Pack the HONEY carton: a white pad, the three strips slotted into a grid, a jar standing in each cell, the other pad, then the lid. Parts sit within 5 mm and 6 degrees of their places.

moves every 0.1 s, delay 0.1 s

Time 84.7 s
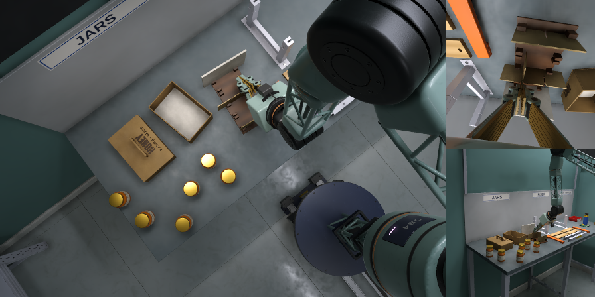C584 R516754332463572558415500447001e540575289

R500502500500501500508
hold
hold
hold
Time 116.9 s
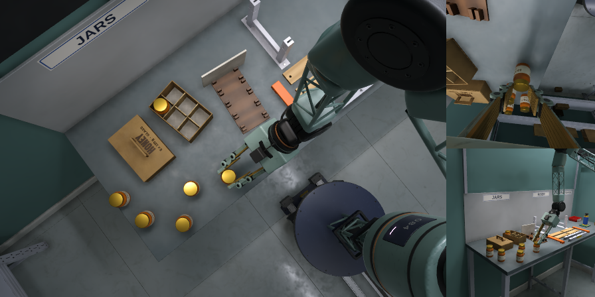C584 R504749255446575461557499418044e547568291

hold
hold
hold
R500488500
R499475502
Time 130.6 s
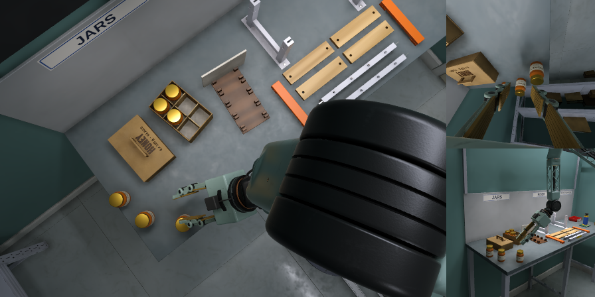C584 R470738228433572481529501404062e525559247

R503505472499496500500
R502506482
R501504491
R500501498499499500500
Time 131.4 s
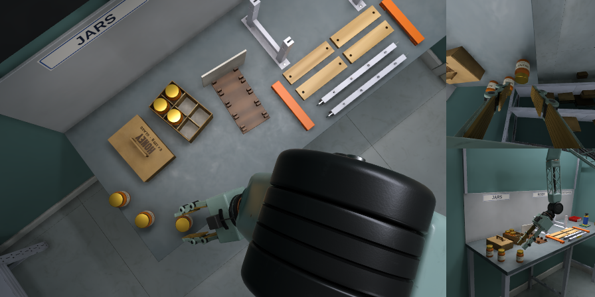C584 R471741217434572477533500406062e519562239

R492520498
R493518498499500500472
R496512499
R498507499500500500500
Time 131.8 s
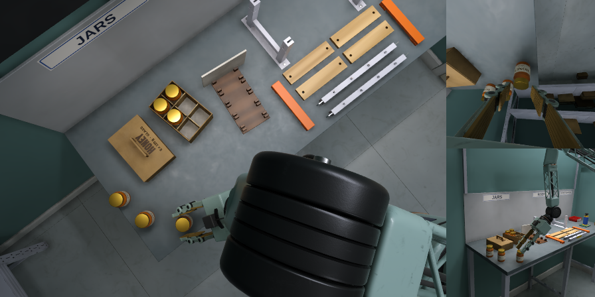C584 R468748216435572476534499406057e515569239

hold
hold
hold
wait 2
R500488500
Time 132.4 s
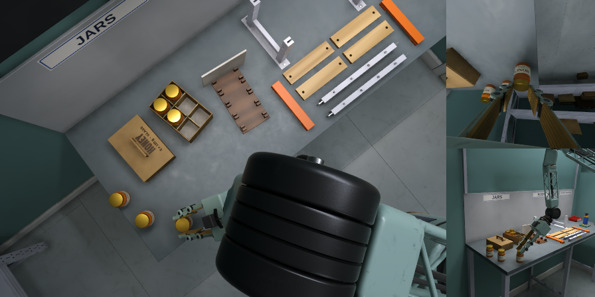C584 R468749216434572476534500406043e514570239

R500475502
R500467512500501500500
R500467524500502500500
R501474537500503500500
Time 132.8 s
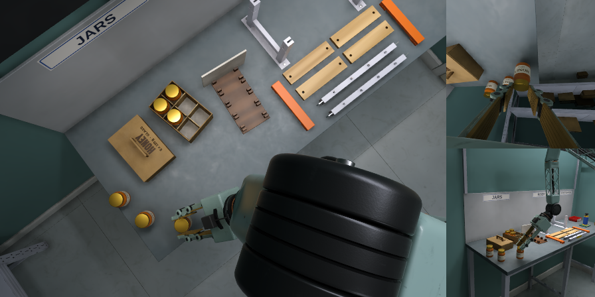C584 R468739219434572477533500405043e523558240

R502479547500504500500
R500484553500504501500
R500488554500504501500
R501490554500504501500
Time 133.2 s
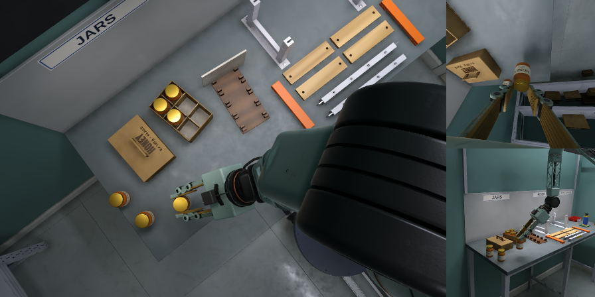C584 R468731237434572480529499404043e531552251

R501491554501505501500
R501492554501505500500
R501492554501505500500
R501493555501505500500
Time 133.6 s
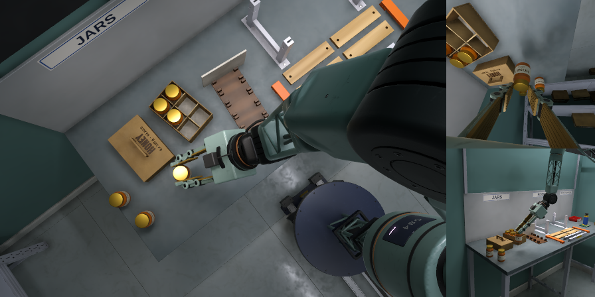C584 R469727262432572483523499403043e543550267

R500493555501505501500
R500493554501505501500
R501493553501505500500
R501493553501505500500
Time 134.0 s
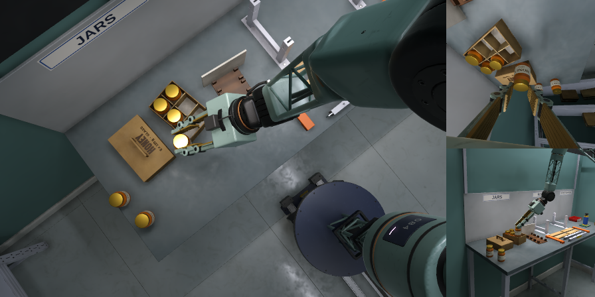C584 R469725283431571487518499402043e550550276

R501494553501505501500
R501496549501505501500
R500497542501504501500
R500500531501504500500
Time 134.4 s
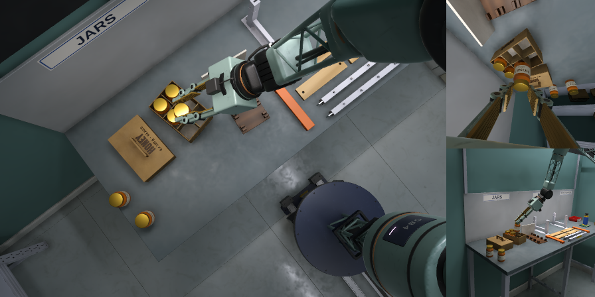C584 R470722305431571490512499401043e557551285

R500502520
R500502509
R500500502
hold
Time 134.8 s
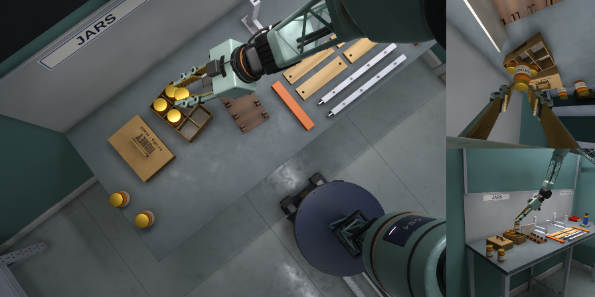C584 R470723315430571493509499400043e559553289

hold
R500509499501501500500
R500518499
R500526499
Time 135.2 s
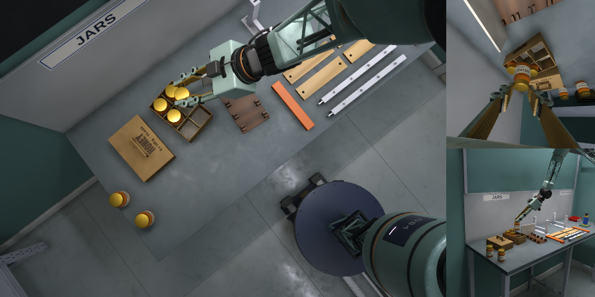C584 R470725315430572494508500400043e557555290

R501528500
R500531500
R500532500
R500528500
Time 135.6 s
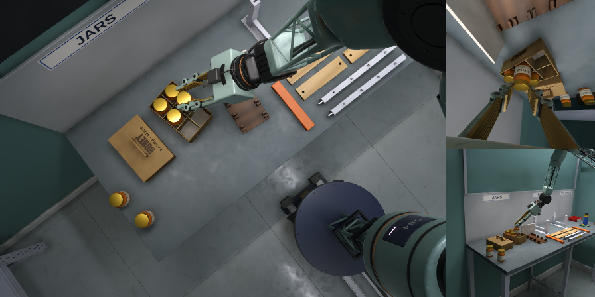C584 R470736315430571494508500400043e554563294

R501520500
R501512500
R500505500
R500502500
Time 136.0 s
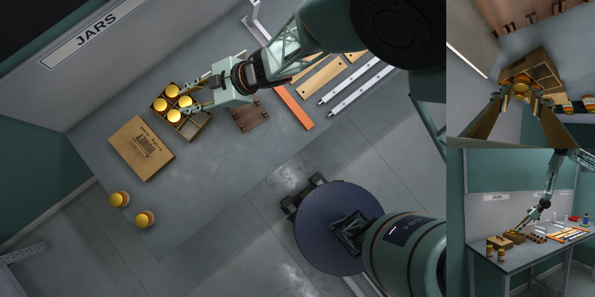C584 R470746315430571495508500400043e550571297

R500501500500500500510
R500501500500500500506
hold
hold
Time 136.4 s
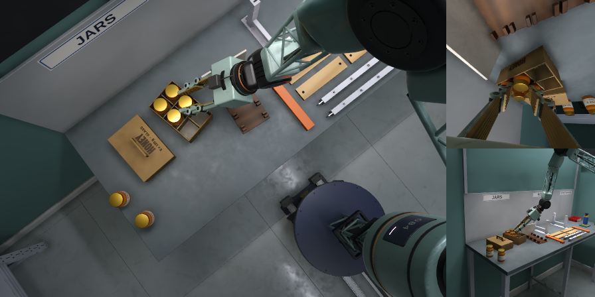C584 R470746315430571495508500400050e550572297

hold
hold
R500488500
R499478497500500500512
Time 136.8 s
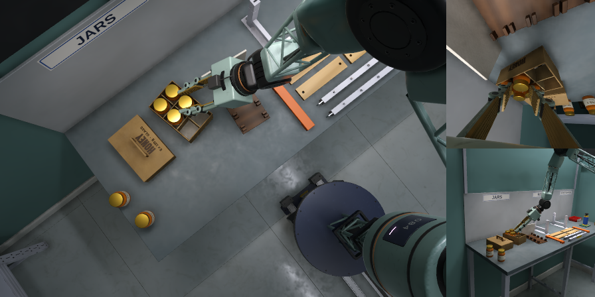C584 R470746315430571495508500400050e550572297

R496477484
R490486469
R485493457500500500500
R484495451500500501500
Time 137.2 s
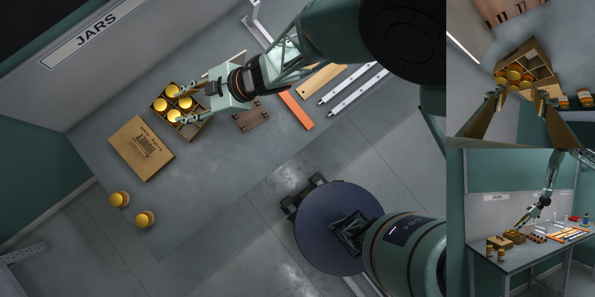C584 R467738306430571495508500400062e550564291

R484498449
R484500449
R484500449
R484499449499499501500
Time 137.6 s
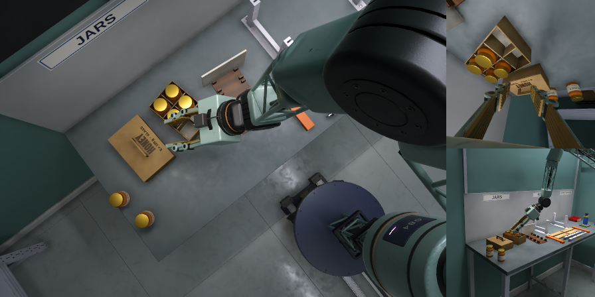C584 R460737284430571495507501400062e540562277

R483499449
R484500449500499501500
R483500448
R484500448499500501500
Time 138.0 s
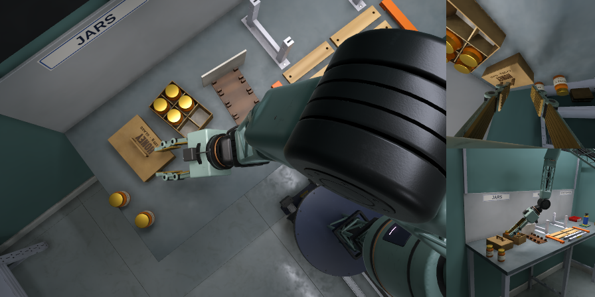C584 R453737262429570495508501400062e530561261

R484500449499500501500
R484501450
R483502449500499501500
R484502450
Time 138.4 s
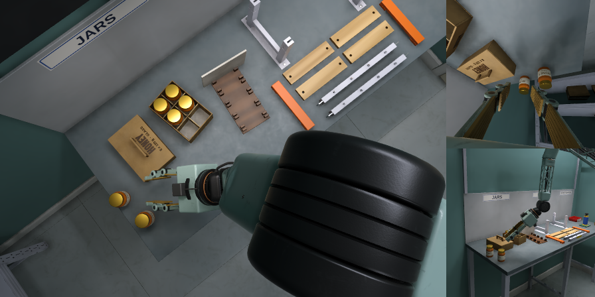C584 R446737241428570495507500400062e521561242

R486503454
R488504461499500501500
R491505472
R495506482500499501500
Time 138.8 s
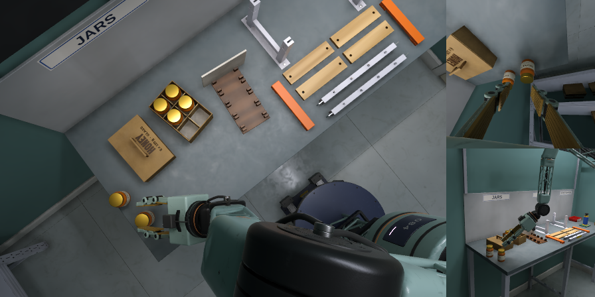C584 R440739222428569495507500400062e515563225

R498504492
hold
hold
hold
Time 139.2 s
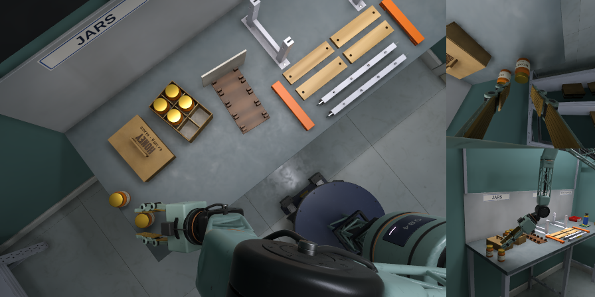C584 R439740219427569495508501400062e513565221

R497508500
R494515500499500500500
R492520500
R493518500500500501472
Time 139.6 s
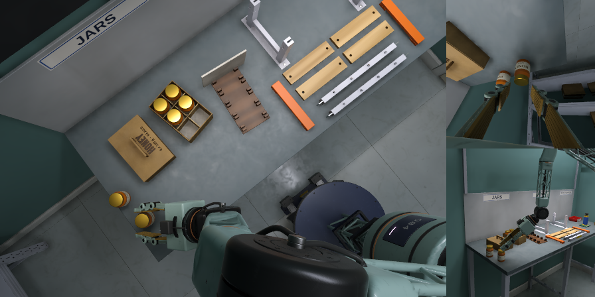C584 R437744219427569494508500400062e511568222

R495512500500500501500
R497507500
hold
hold
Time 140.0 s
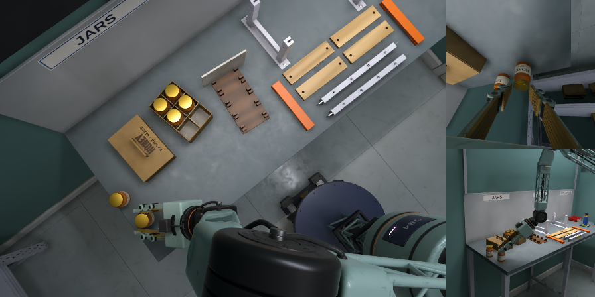C584 R436749219427568494508500400045e508574222

hold
hold
hold
R501487500
R501475501
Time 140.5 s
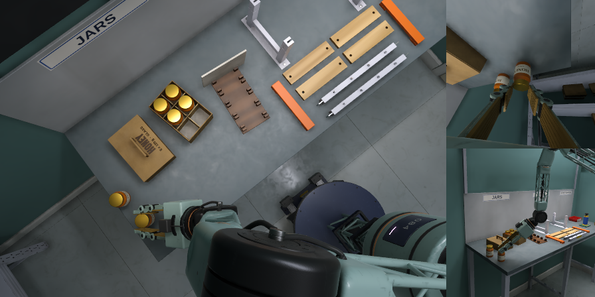C584 R436749219427568494508500400044e508574222

R505467510
R509468520
R515473532
R520478541
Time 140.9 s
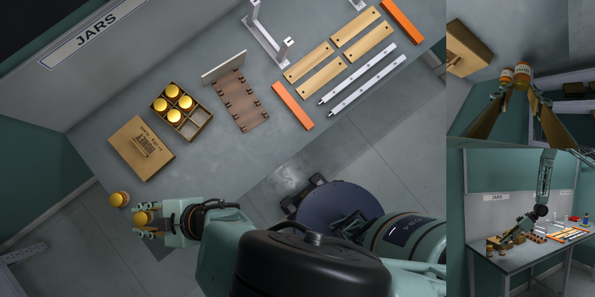C584 R438737223427568494508500400044e515562224

R521484546
R522487547
R522489547
R522490547
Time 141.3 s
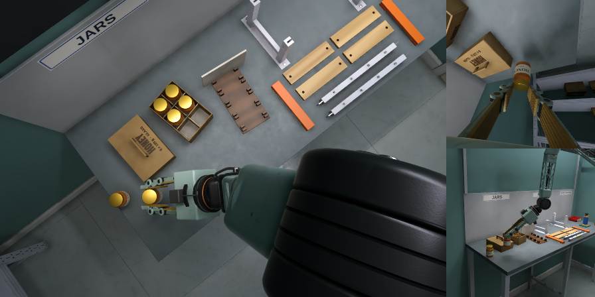C584 R447730242427568494508499400044e525555241

R522492547
R522492547
R522492548
R522492548
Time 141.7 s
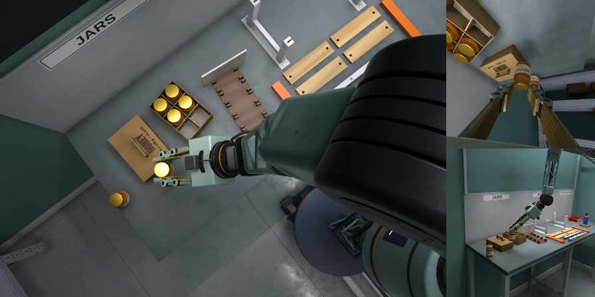C584 R456726261427568493508499400044e535552258

R522493547
R522494546
R520496542
R517497536
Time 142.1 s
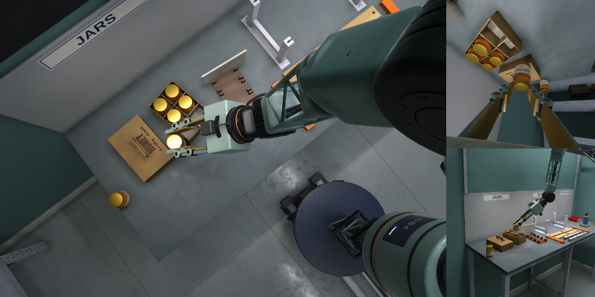C584 R467723284427568493509499400044e549550276

R512500526
R508502518
hold
R501500502
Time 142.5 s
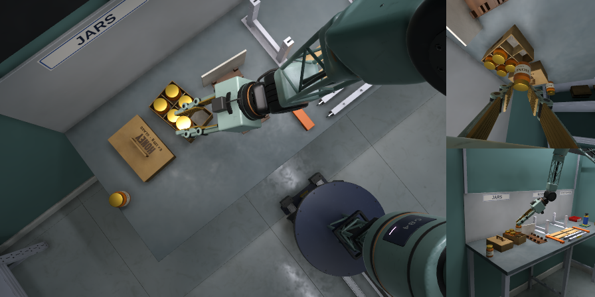C584 R471723294427568493509499400044e553551281

hold
hold
R500509499500500501500
R500519499
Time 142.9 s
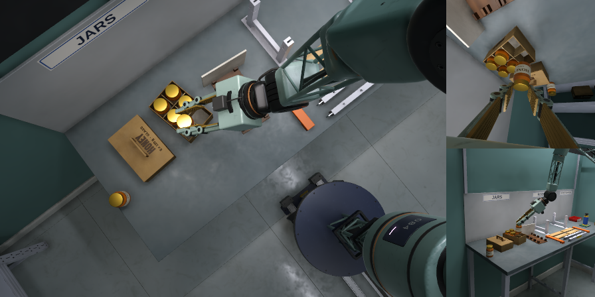C584 R472723294427568494508500400044e553552282

R500526500
R501528500
R501530500
R500532500
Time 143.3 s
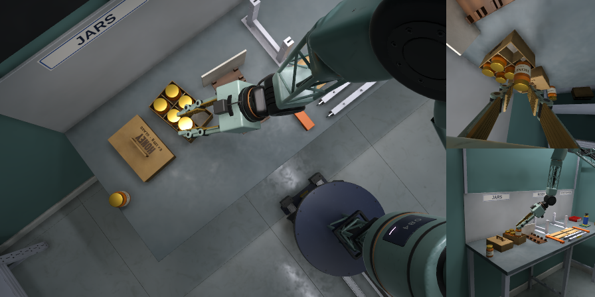C584 R472733294426567494508500400044e549560286

R500527500
R500520500
R501512499
R500506499
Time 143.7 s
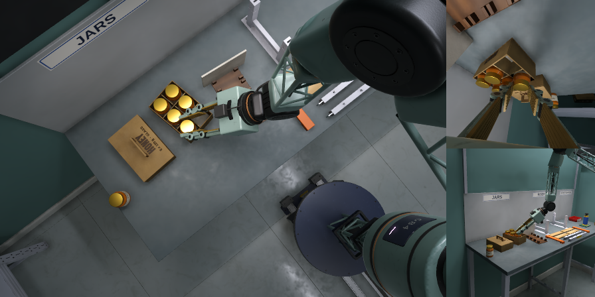C584 R472745294426567494508500400044e544571290

hold
R500501500500500499510
R501501500500500500506
hold
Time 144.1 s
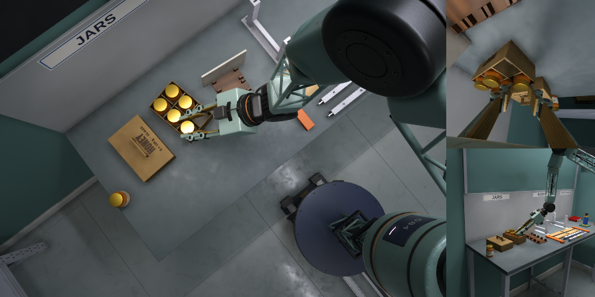C584 R472747294427568494508500400044e543572290

hold
hold
hold
hold
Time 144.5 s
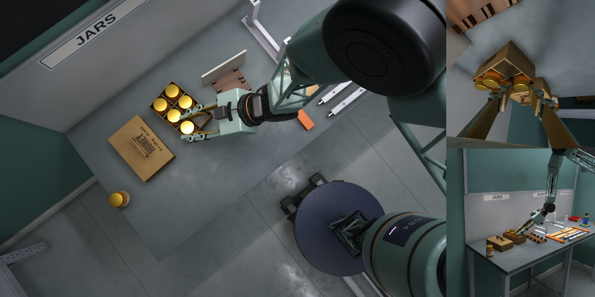C584 R472747294426567494508500400050e543572291

hold
R500488500
R498478498500500500512
R489477488
R477486476
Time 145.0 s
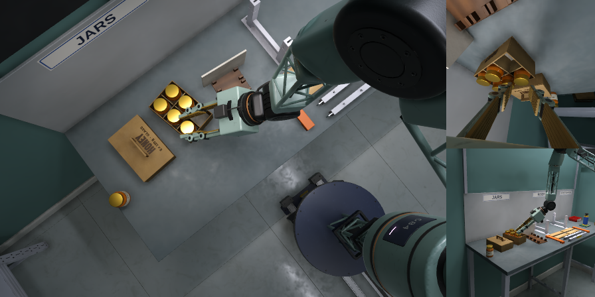C584 R471741293426567494508500400050e545568289

R467493466
R464494462
R464496460
R463499459500500501500
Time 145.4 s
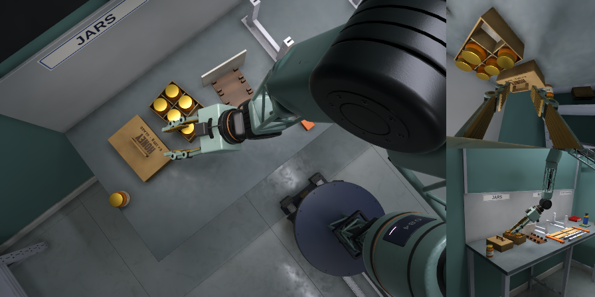C584 R456737276427568494508500400062e534564271

R464499460
R464500460500500502500
R463500460
R463501460
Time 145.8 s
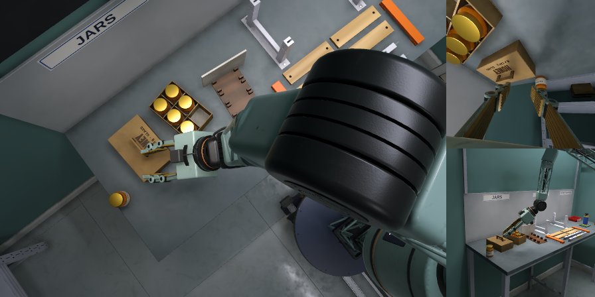C584 R442737261426567494508500400062e526565259

R463500460
R465500461
R468502464
R472504469500500502500
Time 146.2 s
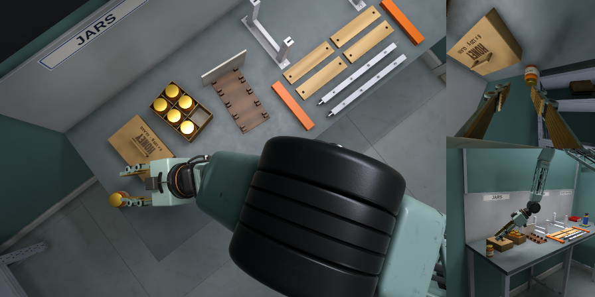C584 R426738245426567494508500400062e518567242

R480505478
R488506486
R494504494
hold
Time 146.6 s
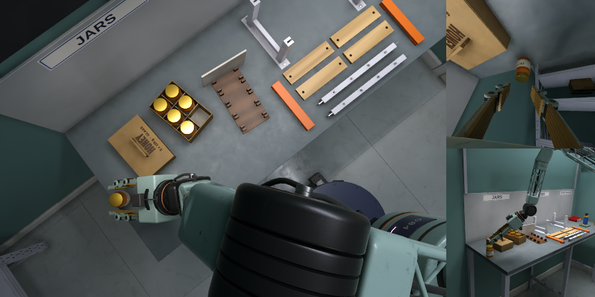C584 R418740236425566494508500400062e512571233

hold
hold
R498508500
R495516500501500500500
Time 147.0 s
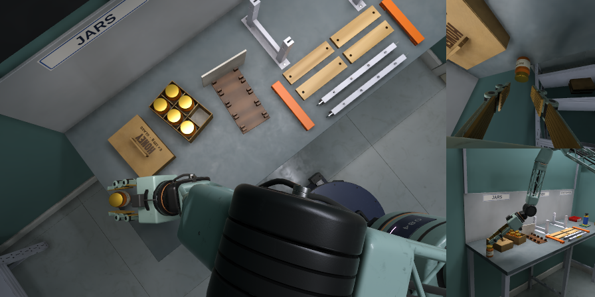C584 R418740236424565494508500400062e512571233

R493521500
R493518499500500500472
R495512500
R498507500
